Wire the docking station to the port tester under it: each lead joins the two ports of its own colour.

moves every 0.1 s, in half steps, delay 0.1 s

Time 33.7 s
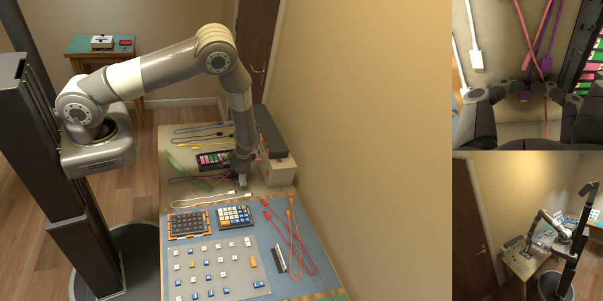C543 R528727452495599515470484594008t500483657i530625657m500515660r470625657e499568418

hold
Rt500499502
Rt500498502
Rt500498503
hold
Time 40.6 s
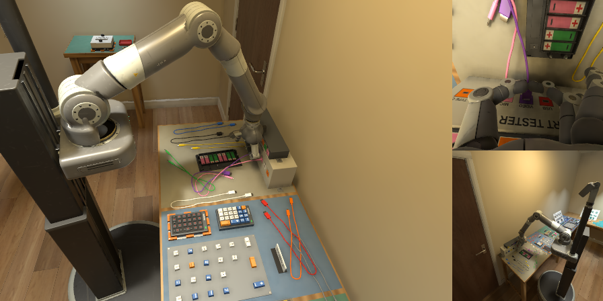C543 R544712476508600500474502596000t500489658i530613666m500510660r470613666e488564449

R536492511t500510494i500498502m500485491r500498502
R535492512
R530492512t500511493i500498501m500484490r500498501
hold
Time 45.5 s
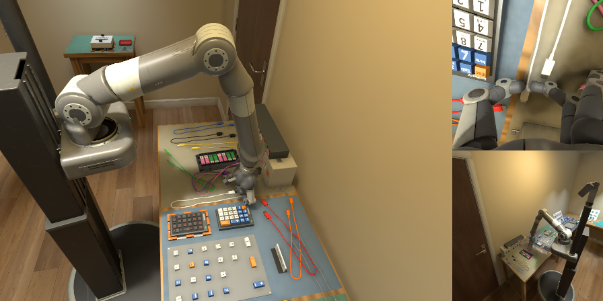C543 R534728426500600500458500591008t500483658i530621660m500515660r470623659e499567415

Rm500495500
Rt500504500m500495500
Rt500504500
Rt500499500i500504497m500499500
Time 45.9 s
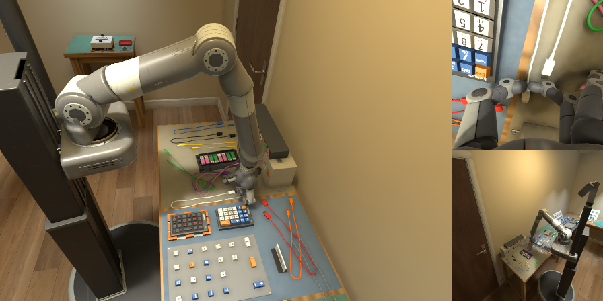C543 R534728426500600500458500591000t500488658i530621660m500510660r470623659e499567415

Rt500502498i500502498m500494497r500500499
Ri500501499r500499501
R501496498i500498501
R499486497i500496503r500500499e493486507
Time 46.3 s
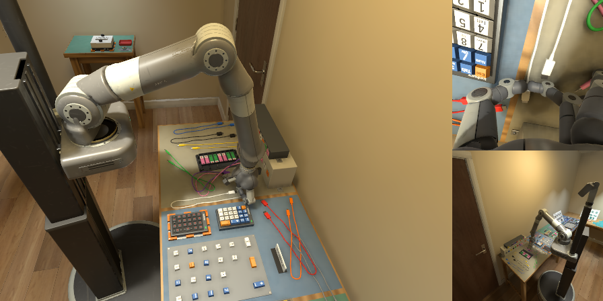C543 R534728426500600500458500591000t500488657i530622659m500509660r470621660e499567415

R496470500i500496503
R493452500r500499501
R489434498i500497502r500496503
R484418495i500497502r500495504
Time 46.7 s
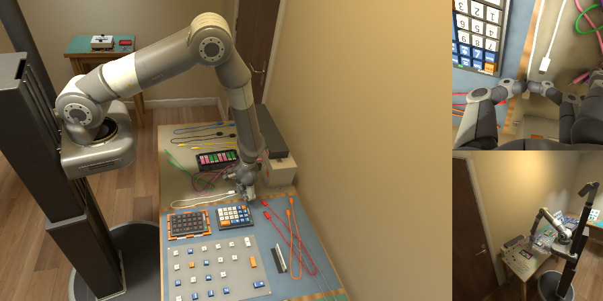C543 R533719426500600500459500591000t500487658i530618662m500509660r470621660e496561416

R477410495500502500500i500498502
R468408494500506500500
R463412498500510500500
R462420507499510502500
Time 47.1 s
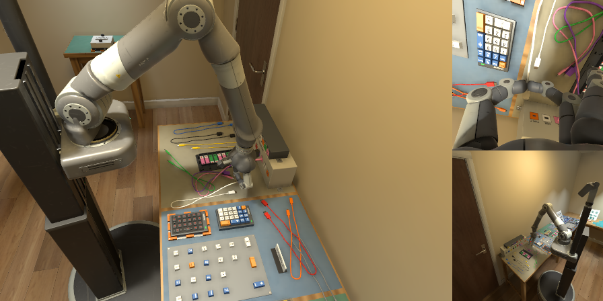C543 R527699424501600500461501592000t500487658i530616664m500509660r470616664e485545413

R469450537501510503500i500500499
R481486575501510503500i500501499r500501499
R487508599499510502500
R489512604499512502500
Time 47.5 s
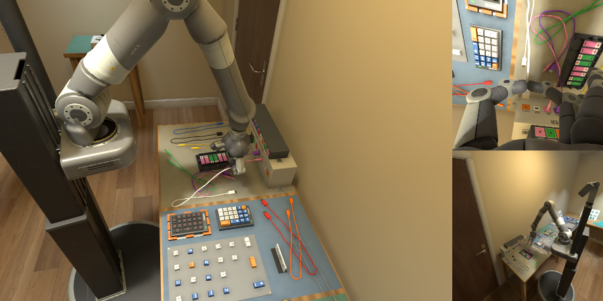C543 R521691435501600500469500595000t500487658i530616663m500509660r470616663e475535417

R508524569500512500500
R543546515500510500500
R564556496502508501500
R564548512
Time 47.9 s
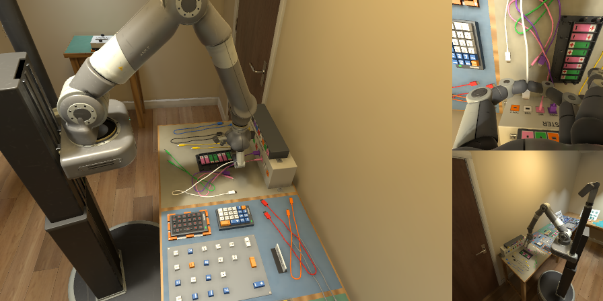C543 R526699447500600499477501597000t500487658i530617663m500509660r470617663e480542428

R552538530501502498500
R541534533
R534532521
R525528509
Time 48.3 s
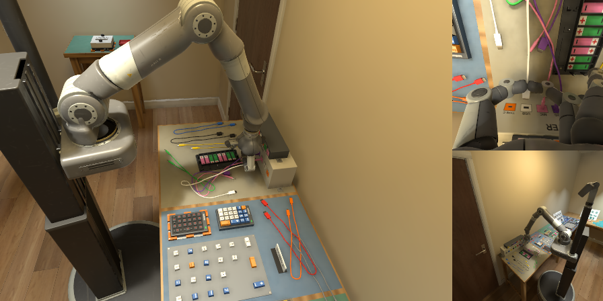C543 R537707453500600500478500598000t500487658i530617663m500509660r470617663e488554431

R514518504
R504506500i500499501r500499501
hold
Ri500498501r500498502
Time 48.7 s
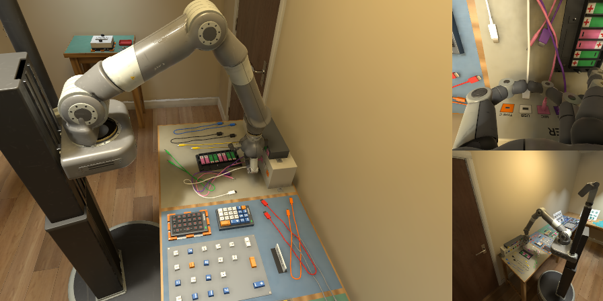C543 R540711453500600500478500598000t500487658i530617664m500509660r470617663e491558432

Ri500498501
Rr500498501
Ri500508494r500508493
Ri500511491r500511490
Ri500510492r500510492
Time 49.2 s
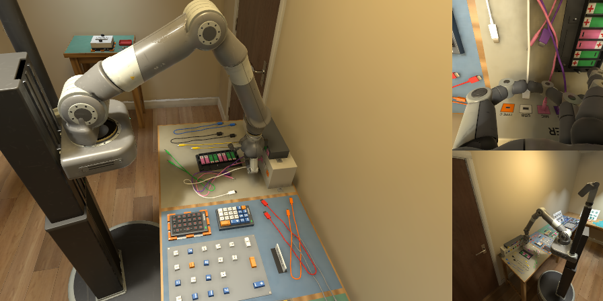C543 R540711453500600500478500598000t500487658i530619662m500509660r470619661e491558432

hold
hold
hold
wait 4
R510500504500500496500
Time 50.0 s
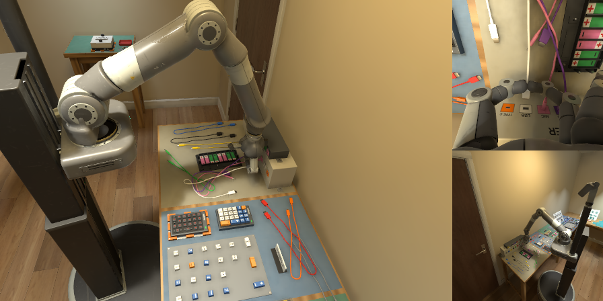C543 R540711453500600500478500598000t500487658i530627655m500509660r470626655e491558432

R519500507501498491500
R522502507500498488500
R520502506500498488500
R517502503501498491500
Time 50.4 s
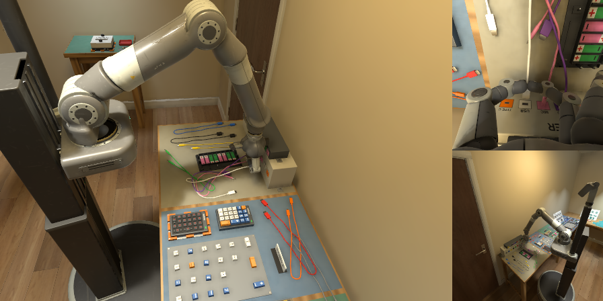C543 R543711455506600500478501597000t500487658i530627655m500509660r470626655e491558434

R515504502
R512506503499500497500
R509506501
R506506502
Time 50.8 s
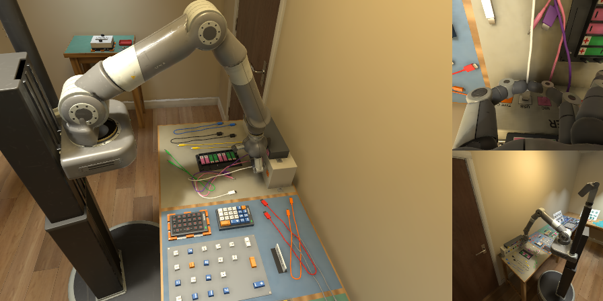C543 R547712455510599501477502597000t500487658i530627655m500509660r470626655e491559435

R509504501
hold
hold
hold
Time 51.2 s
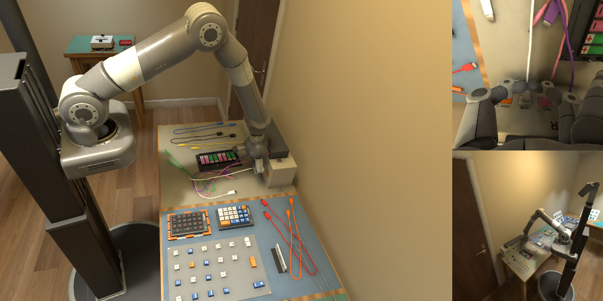C543 R547713455510599500477502597000t500487658i530627655m500509660r470626655e491561435

R508496503
R510494504
R511494505500496500500
R514494504501490503500e504504498
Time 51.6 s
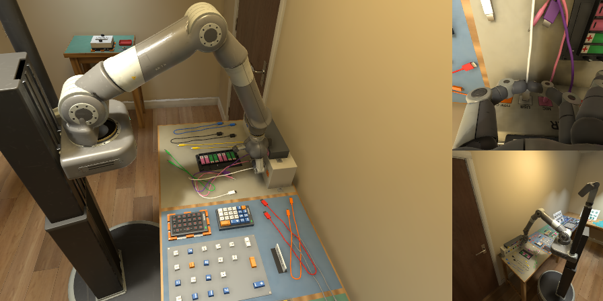C543 R548713455510599500477502597000t500487658i530627655m500509660r470626655e492561435

R520496506e505506496
R525496509500496500500
R530494509
R530494512
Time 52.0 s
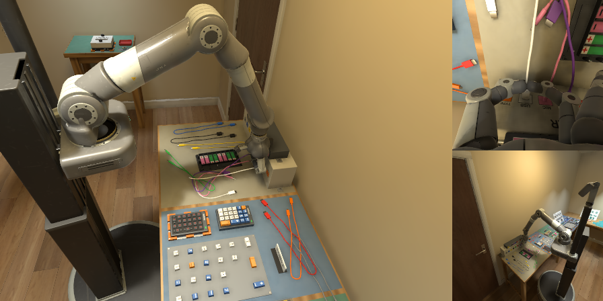C543 R549712455508600500473502596000t500487658i530627655m500508660r470626655e492562435

R529496511
hold
hold
R519496507t500496500i500498502m500508500r500498501
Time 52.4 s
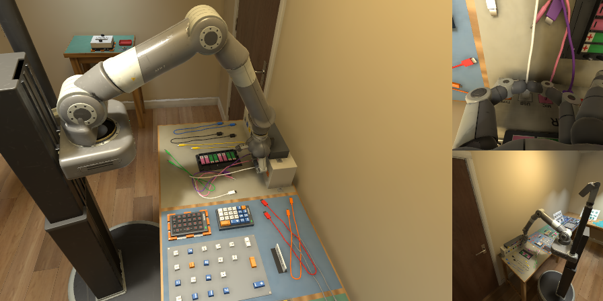C543 R550712456508600500474502596000t500486658i530627655m500508660r470626655e493562435

R510496504500498500500t500495500m500509500
R499498502m500508500
R495492497499500502500t500495501m500502500
R487472494m500499500
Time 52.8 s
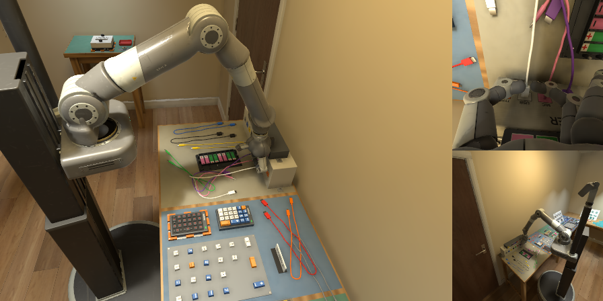C543 R550712456508600500473502596009t500484657i530625657m500516660r470624657e492561435

R477456495t500499501
R452456493500506500500t500501500
R430466491500516500500t500502500
R426480498502540501500
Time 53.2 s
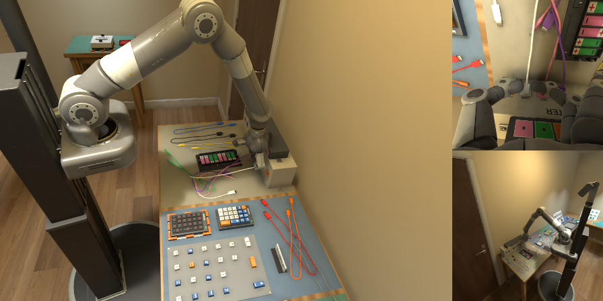C543 R544704455508600500476502597011t500481658i530625657m500515660r470624657e487553434

R430492506501564503500
R437500510500574504500
R444502510501576503500
R447500509502578501500
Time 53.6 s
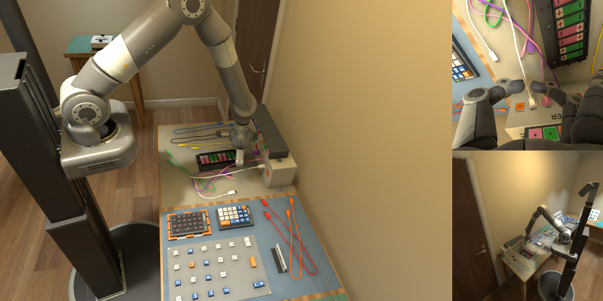C543 R528701455506600498518501598009t500482658i530625657m500515660r470624656e478546442

R446500511502578501500
R445502512501576503500
R444502510501576503500
R445502508502578501500e463494543
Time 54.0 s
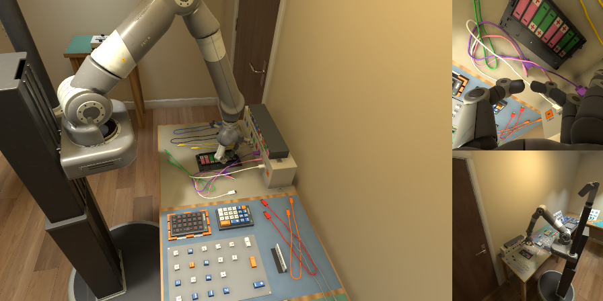C543 R516702457504600496571500570009t500483658i530625657m500515660r470624656e471544451

R447500509501576498500e463494540
R445500512501576498500e464494534
R444502510502576501500
R445502508502576501500
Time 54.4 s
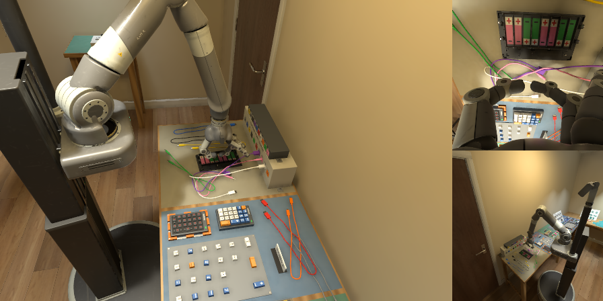C543 R504702459502600496598499517009t500483658i530625657m500515660r470624656e463542459

R445500508500576500500
R443500511501576498500
R445502512501576498500
R447502509501576498500
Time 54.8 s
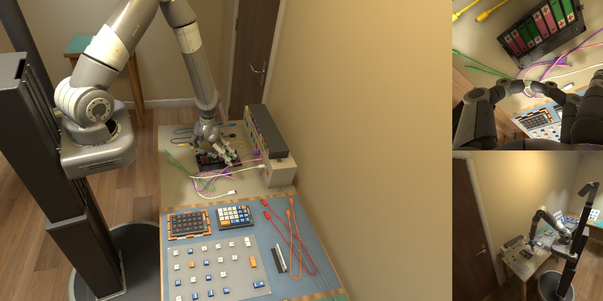C543 R491702461500600497591499458009t500483658i530625657m500515660r470624656e455541465

R447502509500576500500
R444500510500576500500
R444500510499578497500
R444502510499576497500e449502529
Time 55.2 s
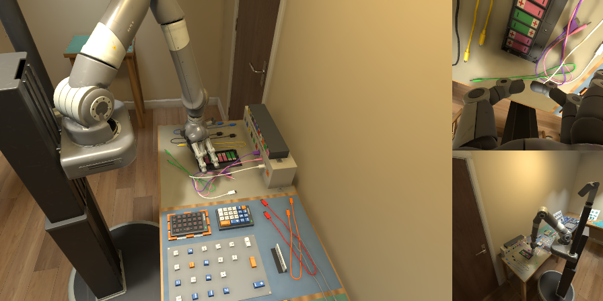C543 R479702463499600497551498414009t500483658i530625657m500515660r470624656e446540470

R444502510498576499500
R446502511498576499500
R446502511498576499500
R448500507500572500500
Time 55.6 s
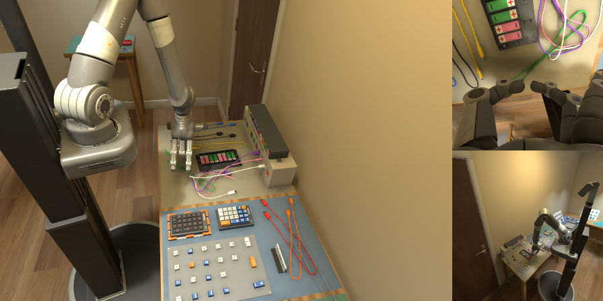C543 R467703465499600497494497400009t500483658i530625657m500515660r470624656e434541476

R454500506500566500500
R465502506498550499500
R476502504498532499500
R489500502500514500500
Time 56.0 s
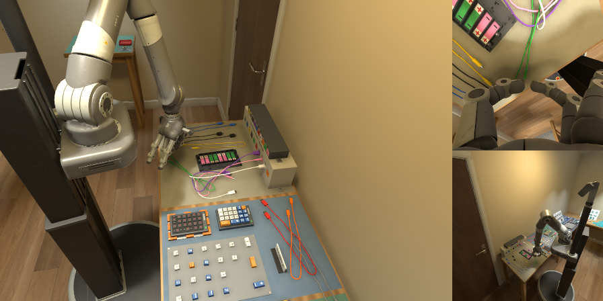C543 R456703467498600497447497415009t500483658i530625657m500515660r470624656e425541479

hold
hold
hold
hold
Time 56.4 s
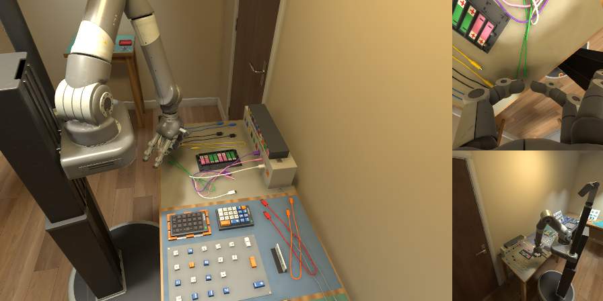C543 R455703467498600497441497419009t500483658i530625657m500515660r470624656e424541479

R491500518500506500500
R483500539499514502500
R474500557499520502500
R471500565500522500500
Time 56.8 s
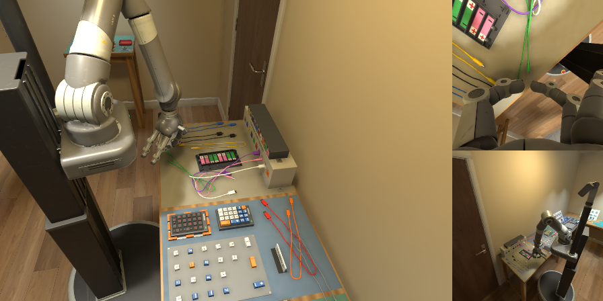C543 R452703473497600497436496424009t500483658i530625657m500515660r470624656e421541480

R475500555500518500500
R483500539502512501500
R493500519502508501500
hold
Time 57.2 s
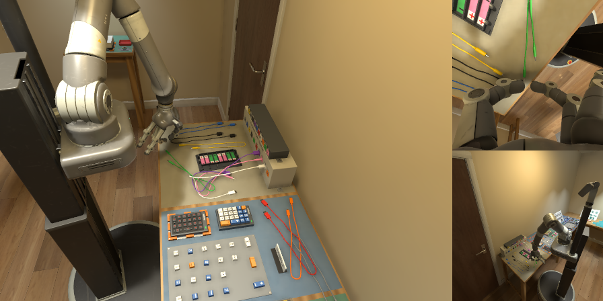C543 R447703483497600498427496432009t500483658i530625657m500515660r470624656e410543483

R500500500
hold
hold
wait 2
R500522500499498497500
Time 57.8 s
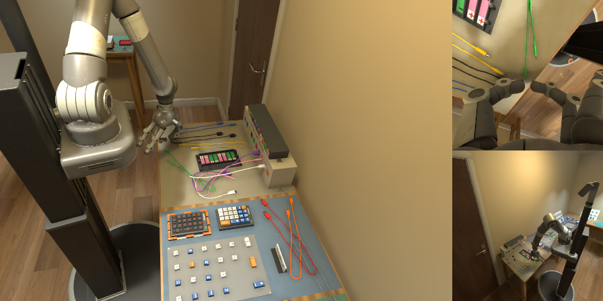C543 R447703484497600498426496433009t500483658i530625657m500515660r470624656e410543483

R502546501
R503566502
R503576502e528568546
R500576500
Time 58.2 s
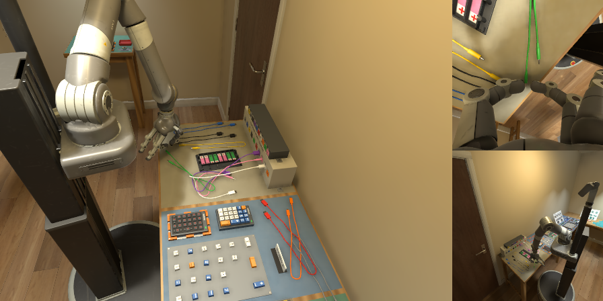C543 R448714484498600497427496432009t500483658i530625657m500515660r470624656e414551488

R500566500
R500544500
R500524500
R500510500
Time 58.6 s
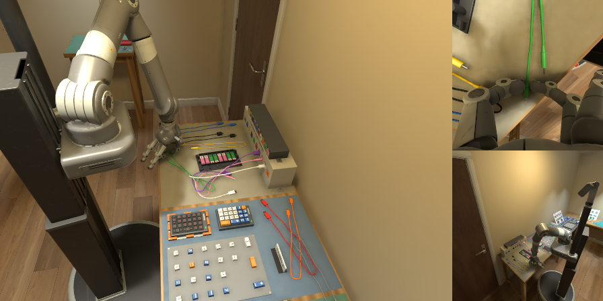C543 R448727484498600497427496432009t500483658i530625657m500515660r470624656e417565497

hold
hold
Rt500504501m500496501
hold
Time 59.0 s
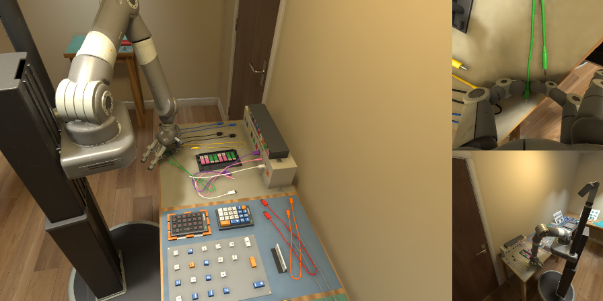C543 R448728484498600498427497432008t500483657i530625657m500515660r470624656e416566497

Rm500495500
Rt500504500m500494499
Rt500504500m500495500
Rt500499500m500499500
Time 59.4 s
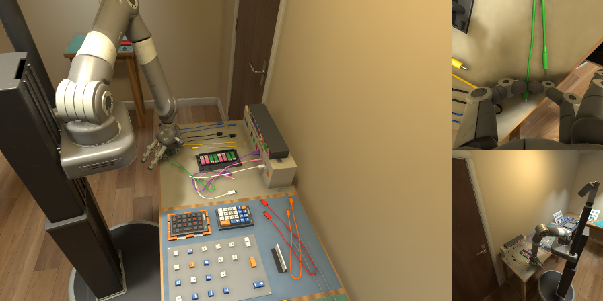C543 R448728484498600498427497432000t500487658i530625657m500510660r470624656e416566497

Rt500502499i500499501m500495497r500499501
Rt500503498i500498502r500499502
R499496497i500497502m500495497r500498502
R499486497i500497502r500495504
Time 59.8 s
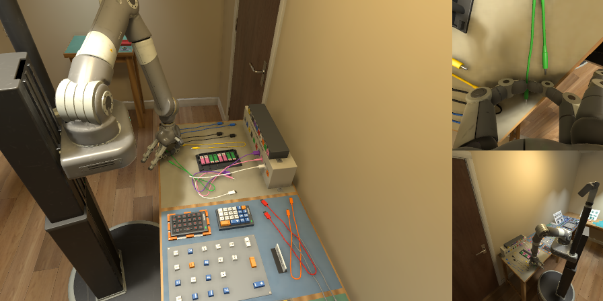C543 R448728484498600498427497432000t500487657i530623658m500509660r470625657e416566497

R500468500m500495498r500496503
R500450500i500496503m500494497r500500499
R502434501500494500500t500504498i500495504r500502498
R506420502500482500500i500494505m500493496r500502498
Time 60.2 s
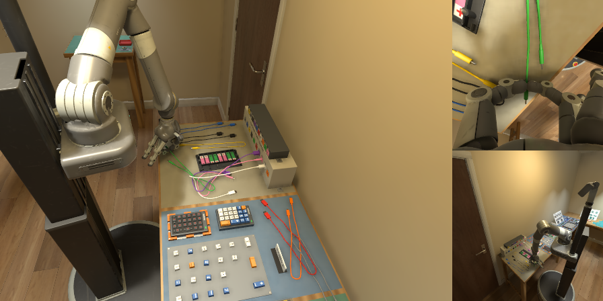C543 R448719484498600498427497431000t500487658i530619661m500508660r470615665e417559493

R513422501500464500500t500505498i500494505m500492496
R524438503498442499500t500505497i500495504m500491495r500504497
R532452506497426501500t500506497
R533456507499420502500i500499500m500490494
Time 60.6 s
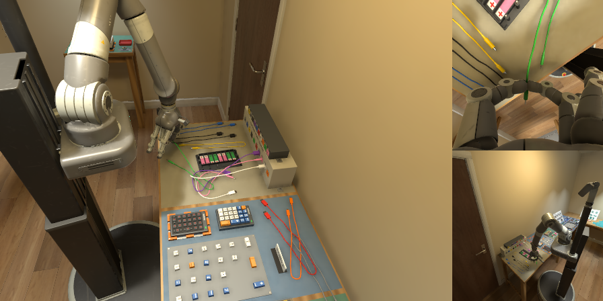C543 R452703485499600497455497411000t500487658i530612667m500508660r470613667e415544483

R535454505500420500500t500507496m500489493
R532452506500422500500m500488493
R531454508498422499500t500508496
R533454507498422499500t500508495i500499501m500487492r500501499
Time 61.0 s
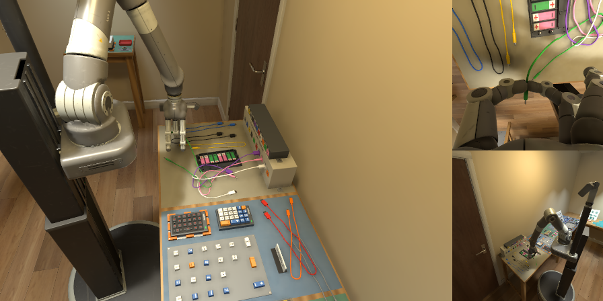C543 R459693486501600497516497401000t500487658i530612667m500508660r470616665e418536475

R537464505500422500500t500509495m500486491
R544478504500422500500
R553492505498422499500t500510494i500498501m500484490
R557500507497422501500
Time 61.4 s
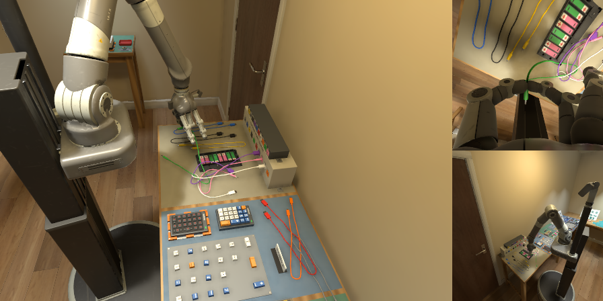C543 R468686488503600498570496429000t500488658i530611668m500508660r470613666e423530468

R555502506499422502500t500511494i500498501m500483489r500502498
R556502505500422500500
R557502503500422500500t500512493i500499501m500481488r500502498
R558502506500422500500
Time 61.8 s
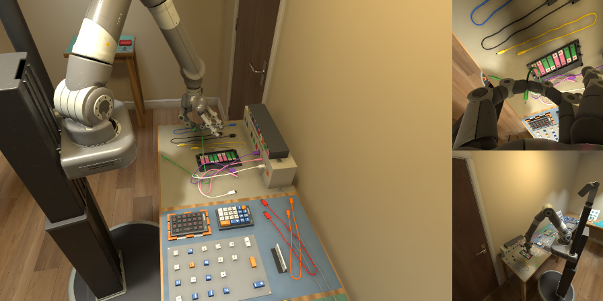C543 R481687489504600499598496482000t500488658i530609669m500508660r470611668e436531465

R557504507500422500500t500512492i500498501m500479486r500504497
R555506506502422501500
R554512508502422501500t500514491i500498501m500478485
R552520511500422500500
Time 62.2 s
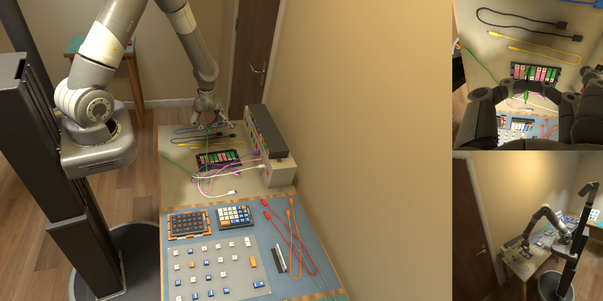C543 R494688491503600501591496542000t500488658i530607670m500508661r470610669e449534460

R550526515500422500500i500498502m500477484r500503498
R547526515500422500500t500515490i500498502m500476483
R548526514501422498500
R551526513501422498500t500516489i500498501m500475482r500500499
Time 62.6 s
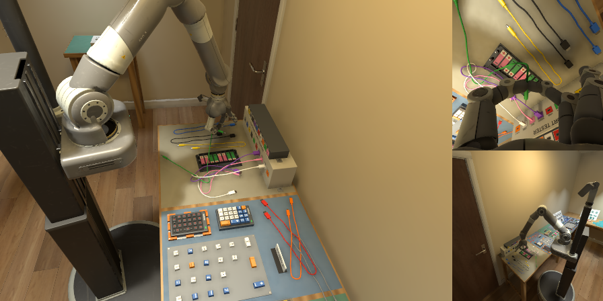C543 R505694495502600502550497587000t500488658i530605672m500508661r470612667e463540457

R550526515500420500500
R550526515500422500500t500517489m500473481r500499501
R557530507502436501500t500517488i500498501m500473480r500493504
R565534498502458501500t500518488i500497501m500472479r500493504
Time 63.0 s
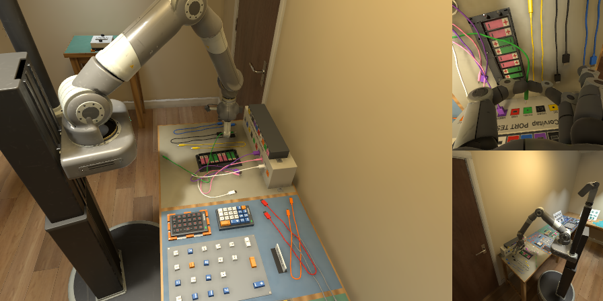C543 R516700498500600503492497600000t500488658i530603672m500508661r470612667e476550452

R565538491501480498500t500518487m500471478r500499500
R557538491501494498500e531546500
R543536496501498498500t500519487i500498501m500470477
R529532499t500519486i500497502m500470476r500506496
